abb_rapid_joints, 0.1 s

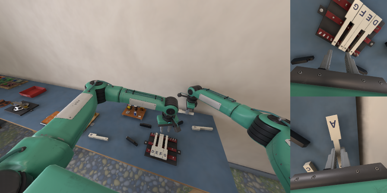R joints 81 18 -92 54 86 -80 -53, 761 -145 44, 0 1 -100, 100 -1 0, 11. L joints 86 20 -97 104 83 -83 -73, 511 5 92, 1 1 -100, -37 93 0, 35. Torso joints 601. Base. Camera 140 24 625, 76 23 -61, 28 -96 0
T_ROB_R: MoveAbsJ [80.7,17.5,-92.4,54.1,85.8,-79.9,-52.6], vmax, fine, tool0;
T_ROB_R: g_MoveTo 11.5;
T_ROB_L: MoveAbsJ [85.6,19.9,-96.8,104.4,83.0,-83.3,-73.4], vmax, fine, tool0;
T_ROB_L: g_MoveTo 34.6;
Set_torso [600.7];
Set_base [0.0,0.0,0.0];

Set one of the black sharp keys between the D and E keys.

T_ROB_R: MoveAbsJ [84.6,20.3,-93.1,60.4,88.1,-82.5,-49.2], vmax, fine, tool0;
T_ROB_R: g_MoveTo 0.0;
T_ROB_L: MoveAbsJ [86.2,21.1,-96.4,99.7,83.2,-83.1,-62.1], vmax, fine, tool0;
T_ROB_L: g_MoveTo 63.7;
Set_torso [599.7];
Set_base [0.1,0.0,0.0];
